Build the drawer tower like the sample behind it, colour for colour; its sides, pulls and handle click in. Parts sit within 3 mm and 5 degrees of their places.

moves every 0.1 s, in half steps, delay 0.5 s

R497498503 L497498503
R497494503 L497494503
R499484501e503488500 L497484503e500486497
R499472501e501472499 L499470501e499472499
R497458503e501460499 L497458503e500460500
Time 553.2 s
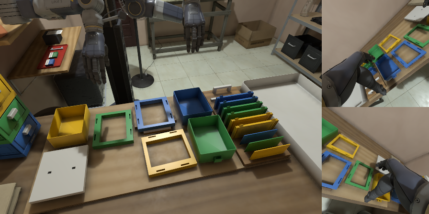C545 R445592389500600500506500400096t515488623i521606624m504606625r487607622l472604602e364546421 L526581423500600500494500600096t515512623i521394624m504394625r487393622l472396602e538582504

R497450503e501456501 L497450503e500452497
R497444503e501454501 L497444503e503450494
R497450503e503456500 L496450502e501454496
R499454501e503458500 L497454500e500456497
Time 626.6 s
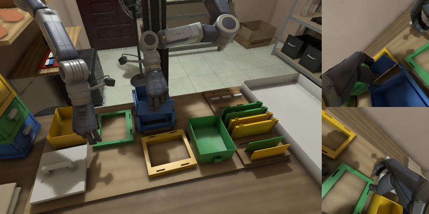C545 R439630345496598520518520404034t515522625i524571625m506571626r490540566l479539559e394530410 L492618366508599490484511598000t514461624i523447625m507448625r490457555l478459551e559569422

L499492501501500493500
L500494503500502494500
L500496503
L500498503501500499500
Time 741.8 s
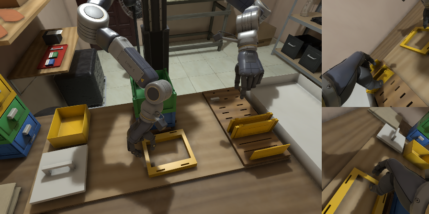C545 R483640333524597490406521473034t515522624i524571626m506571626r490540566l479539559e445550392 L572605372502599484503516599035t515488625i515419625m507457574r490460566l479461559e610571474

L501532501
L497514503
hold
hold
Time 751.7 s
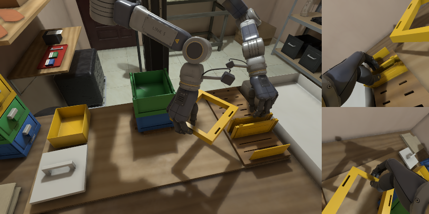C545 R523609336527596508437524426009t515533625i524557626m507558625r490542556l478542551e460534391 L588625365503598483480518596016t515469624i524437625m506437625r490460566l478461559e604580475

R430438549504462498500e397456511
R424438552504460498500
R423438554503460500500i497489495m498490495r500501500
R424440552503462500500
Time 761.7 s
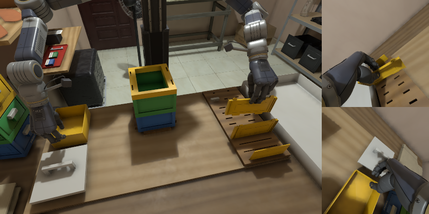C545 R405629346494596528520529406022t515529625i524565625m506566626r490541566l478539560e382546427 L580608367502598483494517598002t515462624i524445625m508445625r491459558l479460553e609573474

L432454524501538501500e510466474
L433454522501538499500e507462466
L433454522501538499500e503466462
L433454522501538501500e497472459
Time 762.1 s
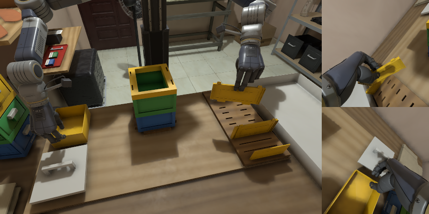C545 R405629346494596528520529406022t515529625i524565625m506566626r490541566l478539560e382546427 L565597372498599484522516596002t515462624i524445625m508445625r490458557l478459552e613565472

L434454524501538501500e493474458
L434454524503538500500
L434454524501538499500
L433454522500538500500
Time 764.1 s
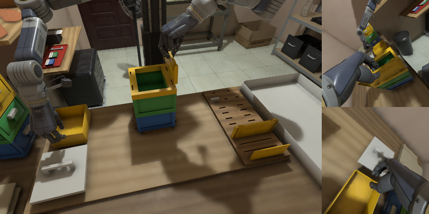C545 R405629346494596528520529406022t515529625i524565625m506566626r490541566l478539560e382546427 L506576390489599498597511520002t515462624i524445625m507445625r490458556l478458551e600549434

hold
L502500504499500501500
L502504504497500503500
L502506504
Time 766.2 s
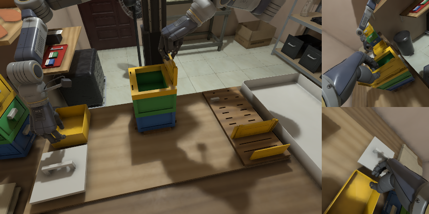C545 R405629346494596528520529406022t515529625i524565625m506566626r490541566l478539560e382546427 L505576390488599497597512520002t515462624i524445625m507445625r490458556l478458551e600550435

L413498485499498499500
L436516490
L459532495
L483534498
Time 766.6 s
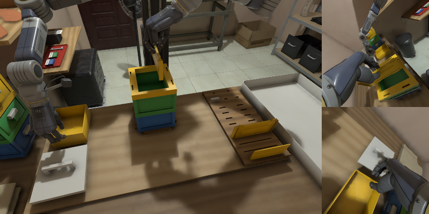C545 R405629346494596528520529406022t515529625i524565625m506566626r490541566l478539560e382546427 L492569388488599497597512520002t515462624i524445625m506445625r490457556l478458551e590544425

L497526503
R503498503 L503516503
L502510504
L500506503
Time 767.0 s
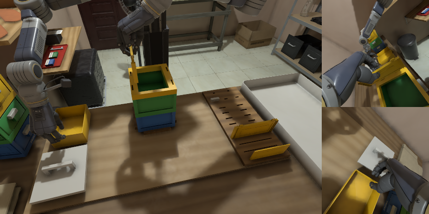C545 R404629346495596528520529406022t515529625i524565625m506566626r490541566l478539560e382546427 L472570384489599497597511520002t515462624i524445625m506445626r490457555l478458551e574540416

hold
L503498503
hold
hold
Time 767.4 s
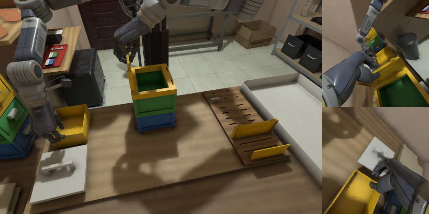C545 R405629346494596528520529406022t515529625i524565625m506566626r490541566l478539560e382546427 L470576383489599497597511520002t515462624i524445625m506445626r490457555l478458551e572543416

hold
hold
L502498504
hold
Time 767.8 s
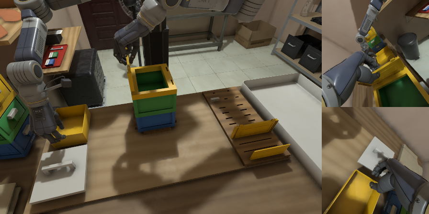C545 R405629346495596528520529406022t515529625i524565625m506566626r490541566l478539560e382546427 L470577383489599497597511520002t515462624i524445625m506445626r490457555l478458551e572544416

hold
L503498503
hold
L503500503e503494500
L503502503501500501500
L502504504501498501500
L502506504
L502508504
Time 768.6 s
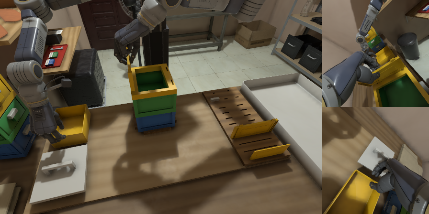C545 R405629346494596528520529406022t515529625i524565625m506566626r490541566l478539560e382546427 L470577383489599497597511520002t515462624i524445625m506445626r490457555l478458551e572544416

L503510503
L503510503
L503514503
L503516503
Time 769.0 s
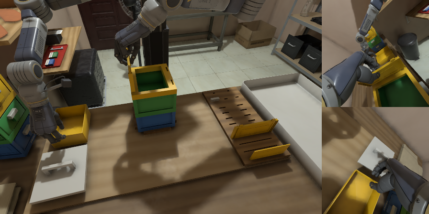C545 R405629346494596528520529406022t515529625i524565625m506566626r490541566l478539560e382546427 L470578383489599497597512521002t515462624i524445625m506445626r490457555l478458551e573544416

hold
hold
hold
hold
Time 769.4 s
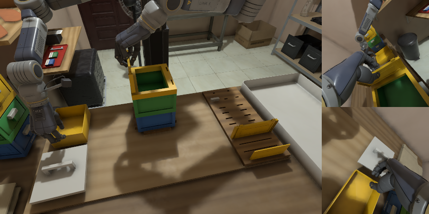C545 R405629346494596528520529406022t515529625i524565625m506566626r490541566l478539560e382546427 L470579383488599497597512521002t515462624i524445625m506445625r490457555l478458551e573545416

L503504503t504469485i496516493m499516491r500500501l501501501
L503506503t507456473i494523488m498523486
L503512503t508455472i494524488
L504520501
L503528503m500523486l500499499
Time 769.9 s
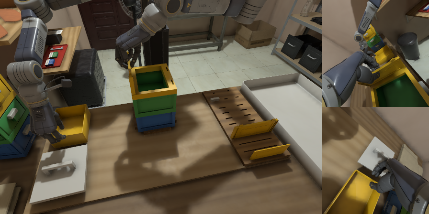C545 R405629346495596529520529406022t515529625i524565625m506566626r490541566l478539560e382546427 L470581383488599497597512521002t515462624i524445625m506445625r490457555l478458551e573546416

L503534503t507456471r500500499
L503534503
hold
hold
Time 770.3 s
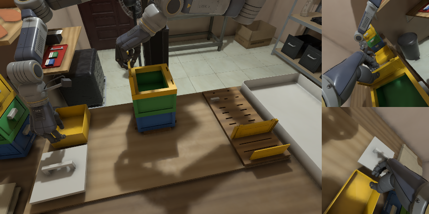C545 R405629346494596528520529406022t515529625i524565625m506566626r490541566l478539560e382546427 L470581383488599497597513521001t515461624i524445625m505445625r490457557l479459552e573546417

L504530501
L506518503
L506506503
L503496503
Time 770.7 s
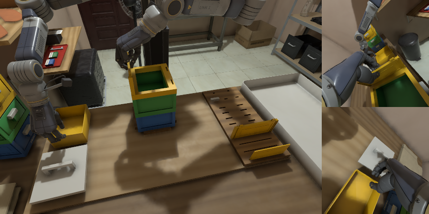C545 R405629347494596528520529406022t515529625i524565625m506566626r490541566l478539560e382546427 L470582383486599496597514521001t515461623i524445626m506445625r490457556l478458551e573547417

L503490503e500488497
L502488504e500486497
hold
hold
hold
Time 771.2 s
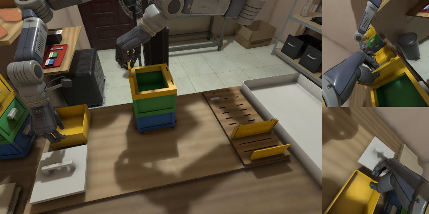C545 R405629346495596528520529406022t515529625i524565625m506566626r490541566l478539560e382546427 L470582383488599497597512521001t515461623i524445626m506445625r490457556l478458551e573547417

hold
L501504501t505465481i495518491m499518489
L501506501t501487496i498506498m500507497
L503504503t500501500i499499500m500499500
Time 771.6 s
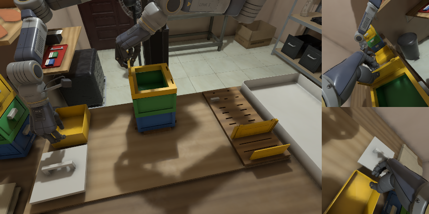C545 R405629346494596528520529406022t515529625i524565625m506566626r490541566l478539560e382546427 L470580383488599497597512521001t515461624i524445626m506445625r490457556l478458551e573545416

Lt499501499i498497500m499498500
L502488504t499502499i500497500m499497500
L503474503t500503500i500496500m499496500
L503452503t500505500i499495499m500494499r500502504l500502504
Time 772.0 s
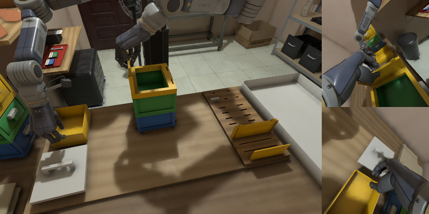C545 R405629346494596528520529406022t515529625i524565625m506566626r490541566l478539560e382546427 L470581383488599497597512521001t516462624i527446625m506445625r490457556l478458551e573545416

L509434502500498500500i499496500m501496500r500501504l500501503
L532428497500490500500i499498500r500502507l501502506e523456502
L558436491499478501500l500500503
L583472484499470501500t500500501m500501500r500500504l500500503
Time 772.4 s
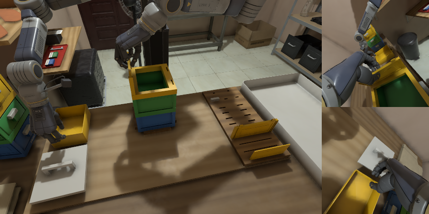C545 R405629346494596528520529406022t515529625i524565625m506566626r490541566l478539560e382546427 L470580383488599497597512521008t515465624i525442626m505442626r490457556l478458551e573545416

L596510482499466501500r500500502l500500502
L600532481500464500500r500500502e573518545
L600538481500462500500e568516550
L598540482499462501500r500500501l500501501e564518554
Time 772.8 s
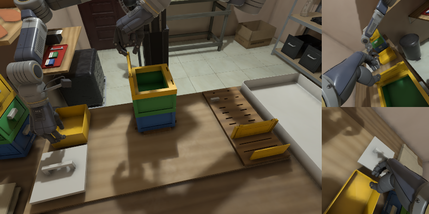C545 R404629346495596529520529406022t515529625i524565625m506566626r490541566l478539560e382546427 L475566382489599496596512527016t515469624i524438626m506437626r490459562l479460556e575539416

L598540482499464501500e557522556
L597540481499464499500e549524553
L598540482499464499500l501500501e543522554
L598540482499464501500e540520556
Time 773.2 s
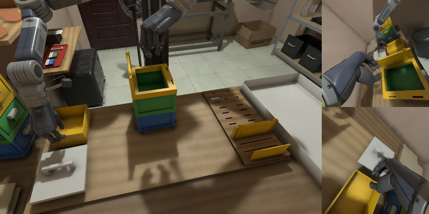C545 R405629346494596528520529406022t515529625i524565625m506566626r490541566l478539560e382546427 L495569378489599493585513550016t515469625i524438626m506438626r490460565l478460558e590538424

L600540481499462501500e532524554
L598540479499462499500e525528550
L597540481499464499500e520526546
L597540481500464500500e517528546
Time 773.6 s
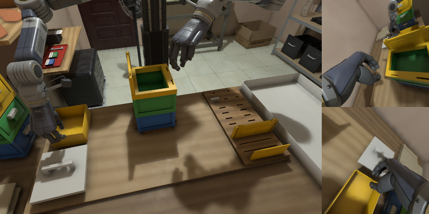C545 R405629346494596528520529406022t515529625i524565625m506566626r490541566l478539560e382546427 L516578373491599489568514572016t515469625i524438626m506438626r490460566l478461559e603543436

L598540479500462500500e511528541
L598538479497462500500e507526537
L597540481497464500500e504524531
L597540481500464500500
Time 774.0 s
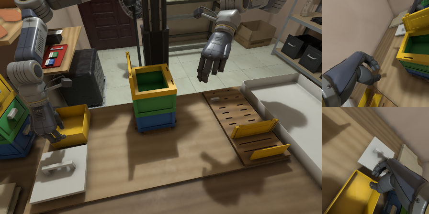C545 R405629346494596528520529406022t515529625i524565625m506566626r490541566l478539560e382546427 L538586368494599486545515588016t515469625i524438626m506438626r490460566l479461560e611549449

L597540481500464500500
L594546481497464500500
L587556482497466500500e489532512
L570570486499472499500e485534505
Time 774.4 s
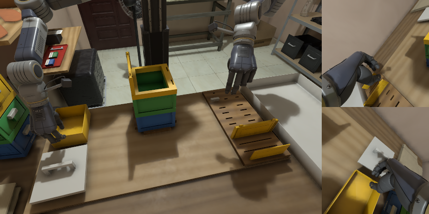C545 R405629346494596528520529406022t515529625i524565625m506566626r490541566l478539560e382546427 L559595363497599484519516597016t515469625i524438626m506438626r490460566l479461560e614554458

L549582491500480500500e479540502
L527578495500490500500e477538501
L511564500499496499500e480530501
L503550503e484524499
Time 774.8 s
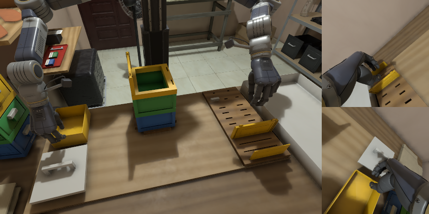C545 R405629346494596528520529406022t515529625i524565625m506566626r490541566l478539560e382546427 L580606359501599483492517598016t515469625i524438626m506438626r490460566l479461560e613561464

L500542503
L500532503
L500524503
L499512501
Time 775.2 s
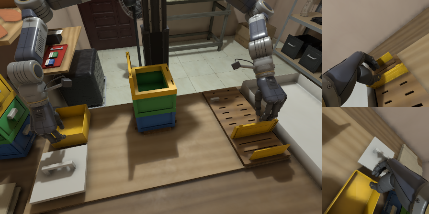C545 R405629346494596528520529406022t515529625i524565625m506566626r490541566l478539560e382546427 L589622356503599484480516597016t515469625i524438626m506438626r490460566l479461560e609569465

L500504503
hold
hold
hold
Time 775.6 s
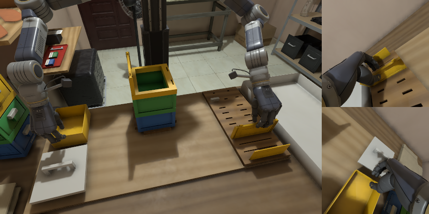C545 R405629346494596528520529406022t515529625i524565625m506566626r490541566l478539560e382546427 L590631357504599483480517596016t515469625i524438626m506438626r490460566l479461560e607573465

hold
L500498500
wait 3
Lt500494500i500506500m500506500
hold
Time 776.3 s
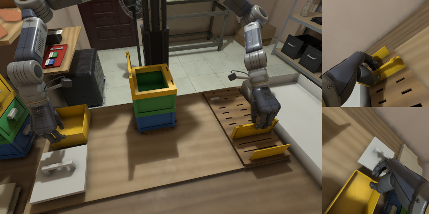C545 R405629346494596528520529406022t515529625i524565625m506566626r490541566l478539560e382546427 L589632357504599483480517596016t515469625i524438626m506438626r490460566l479461560e606574466

Lt500494500i500506500m500506500
Lt500494500i500506500m500506500
Lt500498499i499502499m500502499
L499500501t501491496i498504498m500504497r500500499l500500499
Lt502483493i498507496m499507495r500500497l500500497
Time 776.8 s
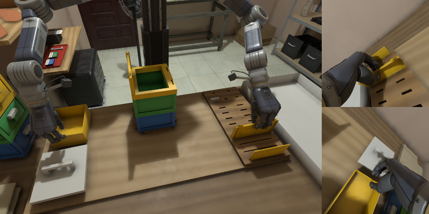C545 R405629346494596528520529406022t515529625i524565625m506566626r490541566l478539560e382546427 L589632356504599483480517596010t515466625i524441626m506441626r490460566l479461560e606574465

Lt503478491i498509496m499509495
L500492503t502480492r500500497l501500497
L500480503r500500497l501499498
L500462503i498509497l501499498
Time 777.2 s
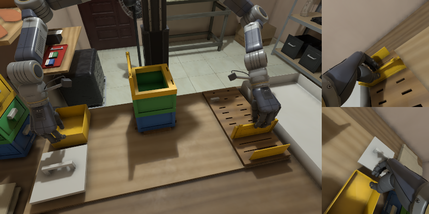C545 R405629346494596528520529406022t515529625i524565625m506566626r490541566l478539560e382546427 L589632356504599483480517596005t515465625i524444626m506444626r490460566l479461560e606574465

L497442503500502500500r500500497l500500498e520470494
L486422503500508500500e525458491
L468410503500516500500i499510496r499500497l500500498e526448486
L449412502501524501500
